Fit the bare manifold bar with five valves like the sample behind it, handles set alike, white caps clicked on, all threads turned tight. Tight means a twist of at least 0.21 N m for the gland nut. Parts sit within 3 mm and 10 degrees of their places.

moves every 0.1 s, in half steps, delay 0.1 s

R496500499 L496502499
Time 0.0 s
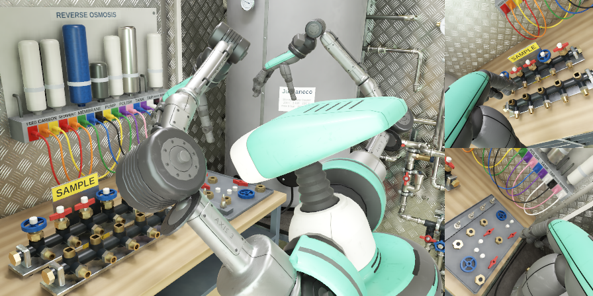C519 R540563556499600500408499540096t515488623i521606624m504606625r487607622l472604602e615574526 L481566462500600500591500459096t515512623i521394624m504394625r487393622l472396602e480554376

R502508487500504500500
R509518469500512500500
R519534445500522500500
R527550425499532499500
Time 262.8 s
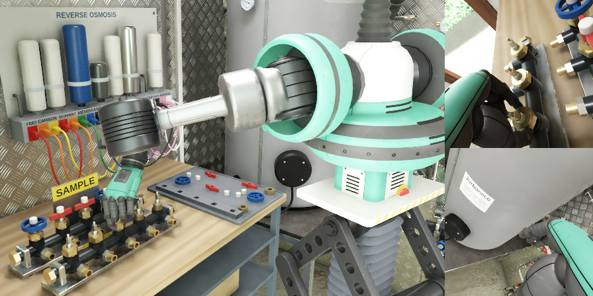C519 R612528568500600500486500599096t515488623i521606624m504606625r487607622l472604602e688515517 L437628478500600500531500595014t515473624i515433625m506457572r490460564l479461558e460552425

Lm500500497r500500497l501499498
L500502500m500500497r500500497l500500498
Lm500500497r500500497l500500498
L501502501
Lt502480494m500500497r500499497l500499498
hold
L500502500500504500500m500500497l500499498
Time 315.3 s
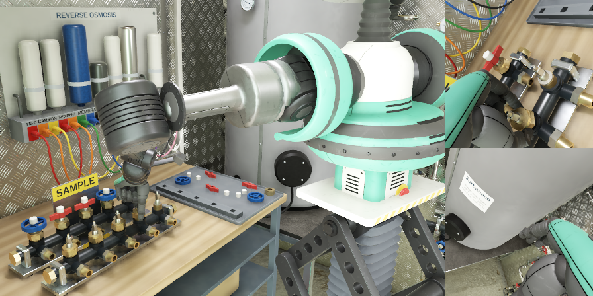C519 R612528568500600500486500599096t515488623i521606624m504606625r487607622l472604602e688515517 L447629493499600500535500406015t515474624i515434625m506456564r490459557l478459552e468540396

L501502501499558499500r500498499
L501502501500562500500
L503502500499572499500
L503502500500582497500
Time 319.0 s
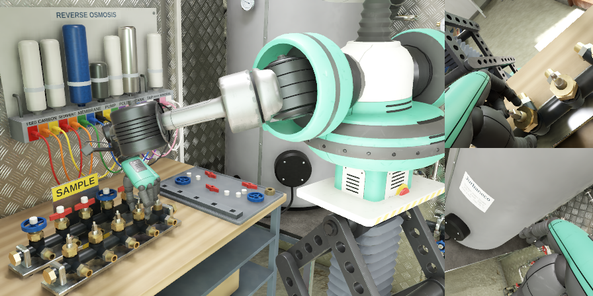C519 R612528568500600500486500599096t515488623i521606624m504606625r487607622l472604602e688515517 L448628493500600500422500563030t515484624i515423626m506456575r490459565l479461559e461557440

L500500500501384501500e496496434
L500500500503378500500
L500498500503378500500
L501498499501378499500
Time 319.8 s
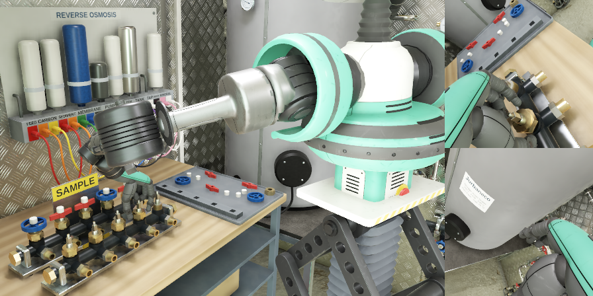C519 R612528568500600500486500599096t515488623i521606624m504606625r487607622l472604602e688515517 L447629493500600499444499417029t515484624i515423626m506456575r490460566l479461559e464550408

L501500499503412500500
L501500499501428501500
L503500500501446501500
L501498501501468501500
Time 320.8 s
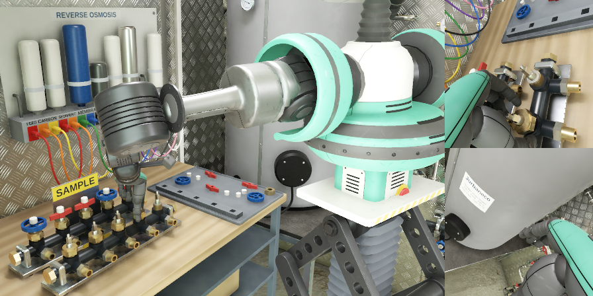C519 R612528568500600500486500599096t515488623i521606624m504606625r487607622l472604602e688515517 L447628493499600500507500400029t515483624i515424626m506456574r490460566l479461559e468541397

L497502500t500495500i500507500
Lt500496500i500507500
L500502500t500496500i500507500
L500504500t500501500i500507500
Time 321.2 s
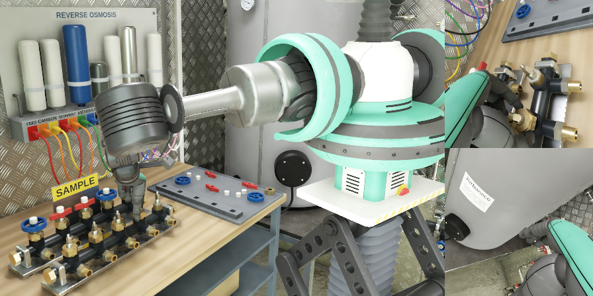C519 R612528568500600500486500599096t515488623i521606624m504606625r487607622l472604602e688515517 L447629493499600500507500400019t515478625i515432626m506456574r490460566l479461559e468541397

Lt500496499i500505498
Lt501488497i502512496m500500498r500499498l500499499
Lt502480495i503518494m500500497r500500497l501500497
L500502500501502499500t501479494i503520493m500500497r500500497l501499497
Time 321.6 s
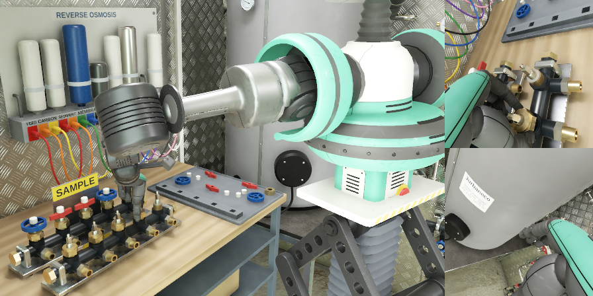C519 R612528568500600500486500599096t515488623i521606624m504606625r487607622l472604602e688515517 L447629493499600500507500400017t515477624i515435625m506456573r490460565l479461559e468541397

L500502500499516499500m500500497r500500497
L500500500499534499500m500500497r500500497l501500498
L500500500500556500500t501480495m500500497r500500497l500500498
L500500500500574500500m500500497r500500497l500500498
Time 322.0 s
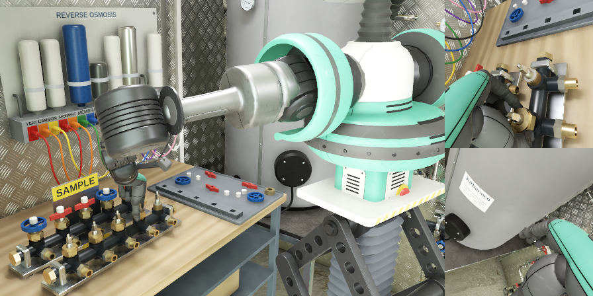C519 R612528568500600500486500599096t515488623i521606624m504606625r487607622l472604602e688515517 L447629493500600499496499400015t515476624i515435625m507456569r490460561l479460556e467542398

L500500500500590500500e481532549
L500500500500604500500m500500497r500499497l500499498
L499500501500614500500
L499500501500616500500m500500497l500499498
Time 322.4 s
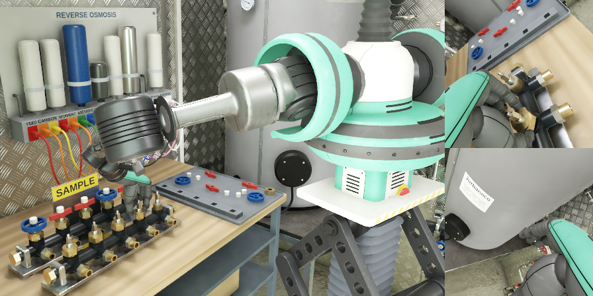C519 R612528568500600500486500599096t515488623i521606624m504606625r487607622l472604602e688515517 L447629493500600500441500419015t516476624i515435625m507456566r490460558l479460553e464548407

L499500501500616500500
L499500501500616500500m500499498r499499499l500499499e489524600
L499500501499616501500
L497500503499616501500
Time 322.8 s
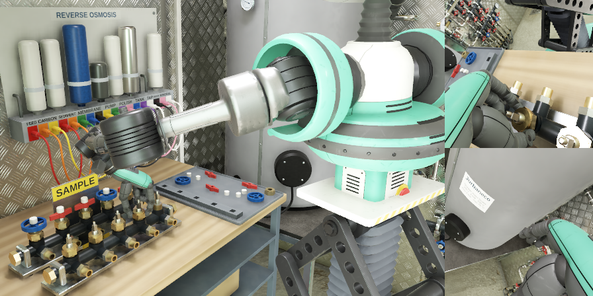C519 R612528568500600500486500599096t515488623i521606624m504606625r487607622l472604602e688515517 L448630493501600501401501487016t517476624i515435625m507456563r490459556l478459551e461556425

L497500503499608501500
L497500503499594501500t498481495i504521493r500499500
L497500503497566503500
L497500503500534503500
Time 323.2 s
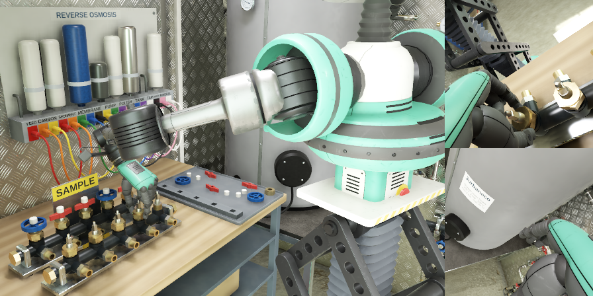C519 R612528568500600500486500599096t515488623i521606624m504606625r487607622l472604602e688515517 L448630492501600501418501557015t517475624i515435625m507455562r490458556l478458551e461558439

L497500503500510503500
hold
hold
Lt500491498i501511497
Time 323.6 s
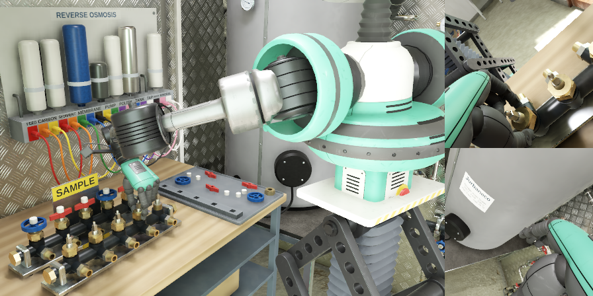C519 R612528568500600500486500599096t515488623i521606624m504606625r487607622l472604602e688515517 L447630492501600500428501569015t515475624i516434626m507455562r490457556l478458551e462558440

Lt501500500i500501500
L499500504t500501500i500499500
Lt500502500i500499500
Lt500502500i500499500
Lt500503500i500499500
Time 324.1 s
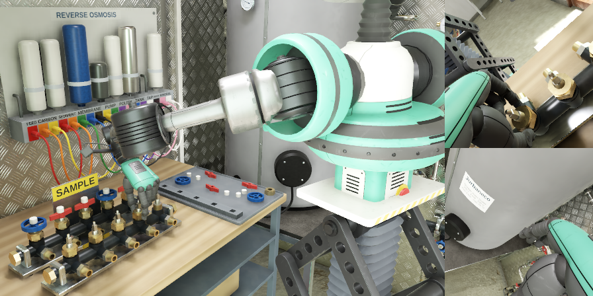C519 R612528568500600500486500599096t515488623i521606624m504606625r487607622l472604602e688515517 L447630493500600500427500569018t516476624i516431626m507455562r490457556l478458551e462558441

Lt500508500i500491499m500501504r500500503l500501503
Lt500506500i500490499m500502507r500501504
Li499494499m500501509r500503504l501502506
Li499499500r500502505l501501503
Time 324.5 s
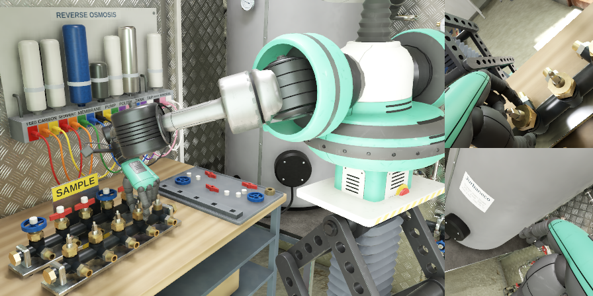C519 R612528568500600500486500599096t515488623i521606624m504606625r487607622l472604602e688515517 L447630493500600500427500569028t515483624i516423626m507456566r490458559l478459553e462558441

L500498500i499501500m499500504r500501505l500500503
Lm499500503r500499503l500500502
Li500501500r500500502
L500498500r500500502
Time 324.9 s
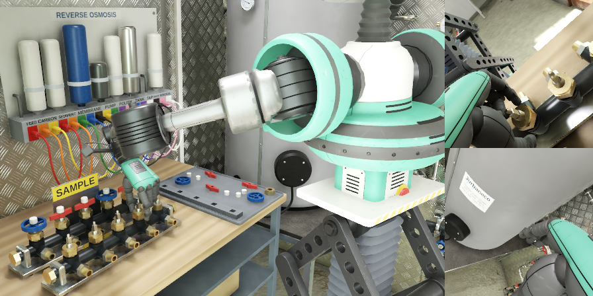C519 R612528568500600500486500599096t515488623i521606624m504606625r487607622l472604602e688515517 L447629493500600500427500569029t515484624i515422625m506457574r490460564l478460558e462558441

L501496499500496500500l501500501
L501494499500490500500
L503494500500484500500
L501496499500482500500l500501501e497492491
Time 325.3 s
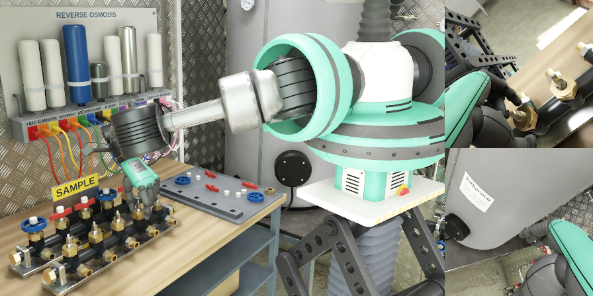C519 R612528568500600500486500599096t515488623i521606624m504606625r487607622l472604602e688515517 L447629493500600500424500565029t515484624i515423625m506457574r490460566l479460559e461558440

L501498499500484500500
hold
hold
hold
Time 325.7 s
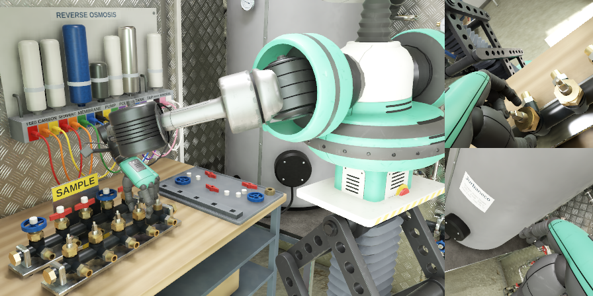C519 R612528568500600500486500599096t515488623i521606624m504606625r487607622l472604602e688515517 L448628493500600500419500559029t515484624i515423625m506457574r490460566l479461560e461557439

L499500499t500495500i500505500
L499502499
L499504499i500505500
L500504500t500497500i500505500
L500504500t500497500i500505500
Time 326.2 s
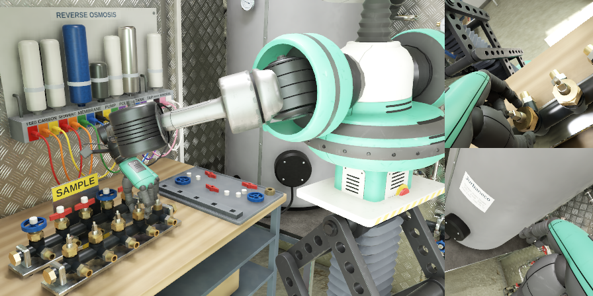C519 R612528568500600500486500599096t515488623i521606624m504606625r487607622l472604602e688515517 L447629493500600500419500559022t516479624i515428625m506457574r490460566l479461560e461557439

L500504500t499497500i499505500
Lt499496500i499505500
Li500501500
Lt500501500i500502499
L500500500500504500500t501494499i502510498m500500499r500500499l500499499
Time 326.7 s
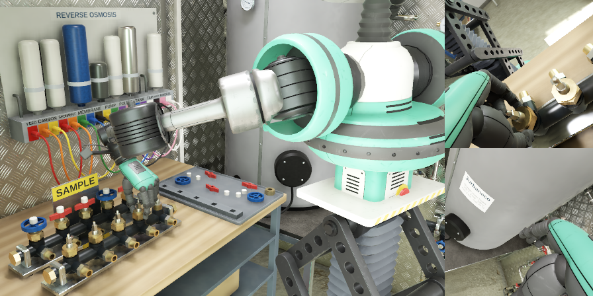C519 R612528568500600500486500599096t515488623i521606624m504606625r487607622l472604602e688515517 L447629493500600500419500559017t515476624i515432626m506457574r490460566l479461560e461557439

L500500500500522500500t501486497i502517496m500500497r500500497l501500497
L500500500500542500500t502480494i503521493l501500497
L500500500500554500500m500500497r500500497l501499497
L499500501500554500500t500480494i503521493m500500497r500500497l501499497
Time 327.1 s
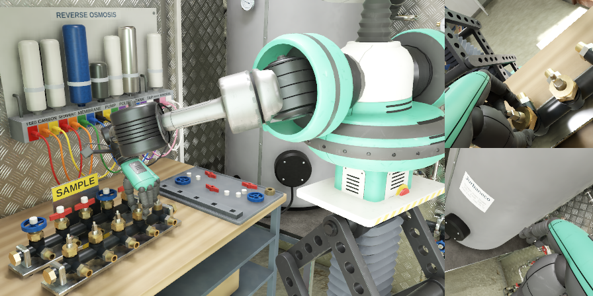C519 R612528568500600500486500599096t515488623i521606624m504606625r487607622l472604602e688515517 L448630493500600500428500570014t516475624i515434625m506457572r490460564l479461557e461557440

L499500501500536500500t500481495m500500497r500500497
Lm500500497r500500497l500500498
hold
Lm500500497r500499497l500500498
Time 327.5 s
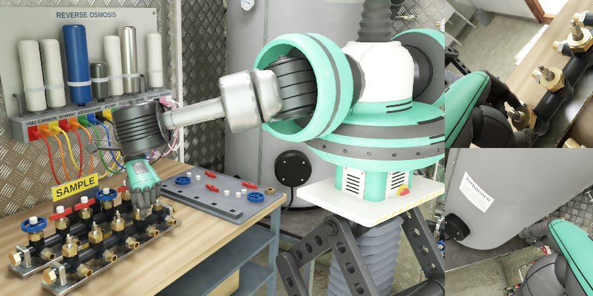C519 R612528568500600500486500599096t515488623i521606624m504606625r487607622l472604602e688515517 L448630493500600500449500586014t516474624i515434625m506457568r490460560l479460554e461557442

Lt500486496i503516495r500500498
Lt500495499i501506499m500500501r500500501l501500500
Lt500501500i500499500l500500501
L500498500t500502500i500499500
Lt500502500i500499500
Lt500503500i500499500
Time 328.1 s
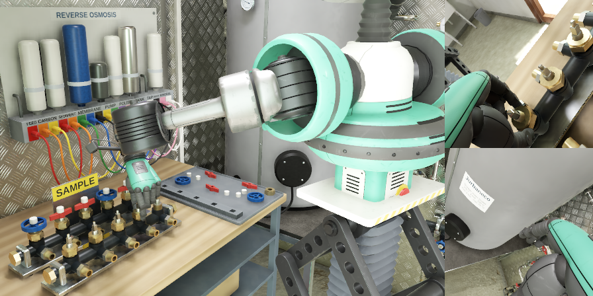C519 R612528568500600500486500599096t515488623i521606624m504606625r487607622l472604602e688515517 L447630493500600500448500586017t516475624i515431626m506457567r490460560l479460553e461557442

L500500500t500505500i500495500m500500501r500500501l500500501
Lt499507500i500492499m500500502r500500502l501501502
Lm500500502l501502503
Li500496500m500500505r500500502
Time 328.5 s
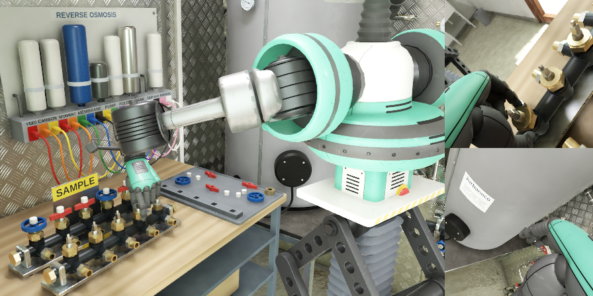C519 R612528568500600500486500599096t515488623i521606624m504606625r487607622l472604602e688515517 L447629493500600500448500586024t516480624i515426625m506457568r490460561l479460555e461557442

Lt500502500m500500505r500500502l500500502
Lr500500502
Lr500500502l500500501
Lr500500502l500500502
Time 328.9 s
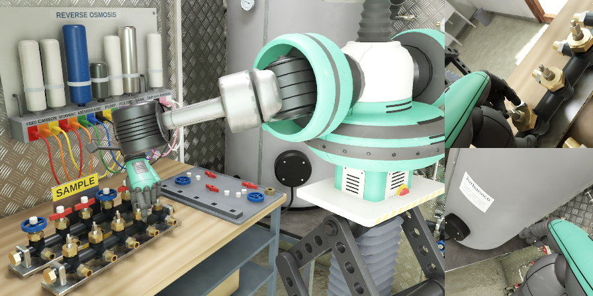C519 R612528568500600500486500599096t515488623i521606624m504606625r487607622l472604602e688515517 L448629493500600500448500586030t515484624i515422625m506457574r491460564l479461558e461557442

L500498500500496500500m500499501
L500492500500472500500
L500484500500450500500
L504470501500454500500
L511458509500470500500
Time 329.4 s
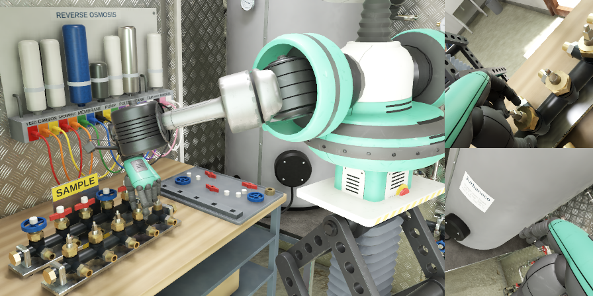C519 R612528568500600500486500599096t515488623i521606624m504606625r487607622l472604602e688515517 L448628493500600500434500575030t515484624i515422625m506456575r491460565l479462559e461557440

L530446524500468500500e494482491
L548444537500452500500e494480489
L559446546500440500500
L563456550500434500500
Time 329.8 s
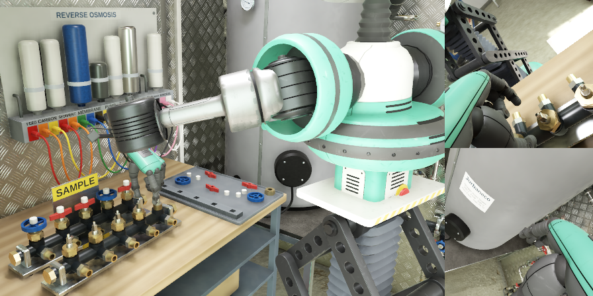C519 R612528568500600500486500599096t515488623i521606624m504606625r487607622l472604602e688515517 L453618497499600500416500555031t515484624i515422625m506456575r491460565l479461559e460554438

L567472551501432499500
L567490551501430499500
L567502551501430499500
L567506551501430499500
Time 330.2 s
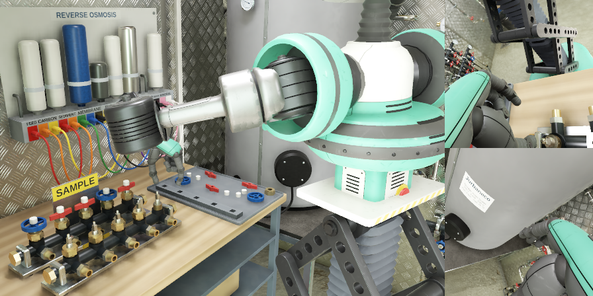C519 R612528568500600500486500599096t515488623i521606624m504606625r487607622l472604602e688515517 L466612507499600500401499511031t515484624i515422625m506456575r491460565l479461559e460554434

L567510551501430499500
L566516553503432500500
L566520553501432501500e502504487
L566522550501430501500e500500492
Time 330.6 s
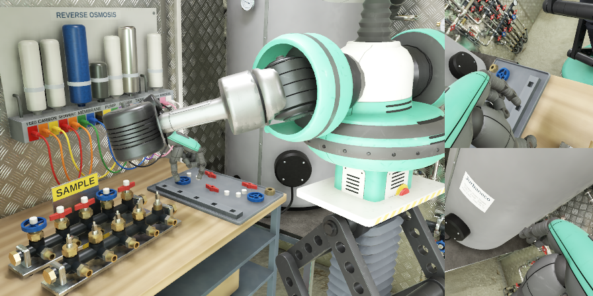C519 R612528568500600500486500599096t515488623i521606624m504606625r487607622l472604602e688515517 L479614518500600499407499463031t515484624i515422625m506456575r491460565l479461559e461556430

L566522550501430501500
L567520551503430500500
L569520553503432500500
L569520553503432500500
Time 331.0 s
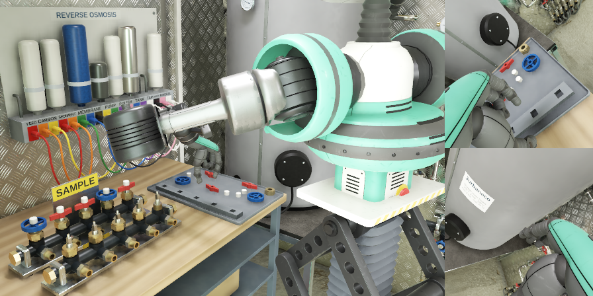C519 R612528568500600500486500599096t515488623i521606624m504606625r487607622l472604602e688515517 L492618528499600499435499424031t515484624i515422625m506456575r491460565l479461559e461557431

L569520553501432501500
L569520553503432503500
L569520553503432503500
L569520553503430503500
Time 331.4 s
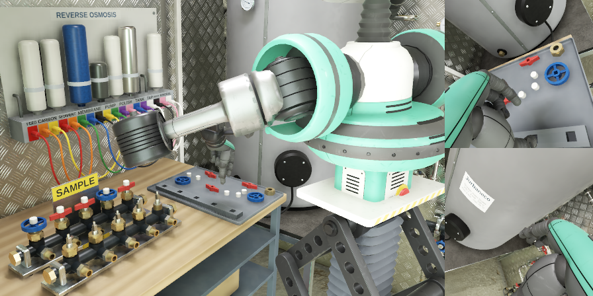C519 R612528568500600500486500599096t515488623i521606624m504606625r487607622l472604602e688515517 L506622539500600498477499403031t515484624i515422625m506456575r491460565l479461559e463563440

L567518554503430503500
L567518554503430503500
L567518554503430503500
L569518553503430503500e595546597
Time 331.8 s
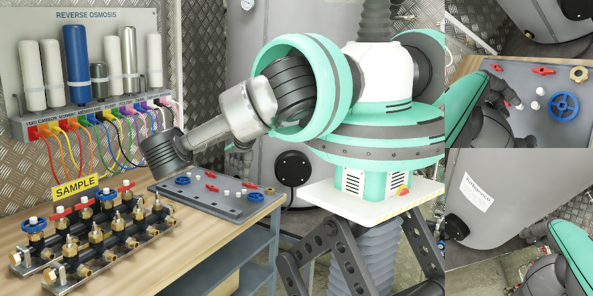C519 R612528568500600500486500599096t515488623i521606624m504606625r487607622l472604602e688515517 L519626549501600499525499403031t515484624i515422625m506456575r491460565l479461559e474576456

L569520553500430503500e605534596
L566518553500432503500m500501500e615524591
L563518547500438503500e614516579
L556518540501446501500e598498569
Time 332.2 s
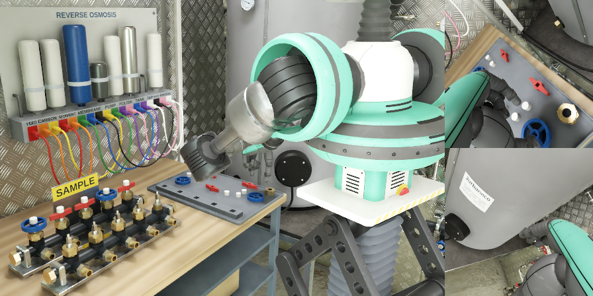C519 R612528568500600500486500599096t515488623i521606624m504606625r487607622l472604602e688515517 L533630560501600500568499426030t515484624i515422625m506456575r491460565l479461559e494584475

L538526527501462501500e566488550
L518530516501480501500e534484531
L504522504501492501500e513492513
Le504496504
